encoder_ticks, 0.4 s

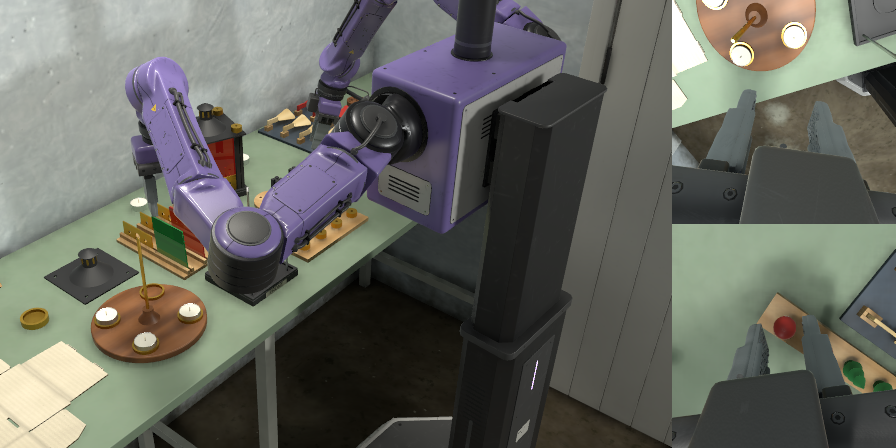R joints 124 -8 -1 92 44 -29 -67, 561 -172 78, 16 18 -97, 75 -66 0, 31. L joints 122 107 74 129 -35 -138 51, 330 429 271, 0 0 -100, -43 -90 0, 46. Torso joints 798. Base. Camera -627 1095 986, 55 -62 -55, -74 -67 2
3456,1957,2036,3094,2546,1712,1286,31,3439,3261,2896,3515,1653,481,2624,46,798,0,0,2048

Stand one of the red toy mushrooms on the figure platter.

3442,1962,2038,3090,2544,1728,1276,31,3438,3260,2896,3515,1653,481,2624,46,798,0,0,2048
